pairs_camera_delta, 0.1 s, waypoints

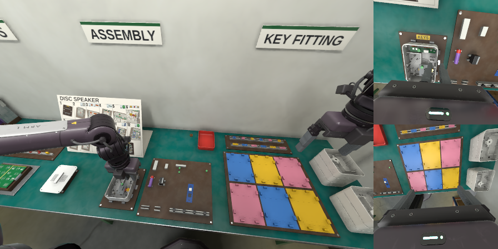R 393 70 409, 0 70 71, 99 8 -8, 110. L -234 220 590, 0 71 71, 100 7 -7, 18. Base. Camera 646, 0 -70 -71

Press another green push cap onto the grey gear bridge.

R: position x=+1 y=+0 z=+0 rotation rx=+0.0 ry=+0.0 rz=+0.0 | L: position x=+72 y=-10 z=+11 rotation rx=+0.1 ry=+0.1 rz=-0.3 | base forward=+0 left=+0 turn_left=+0.0
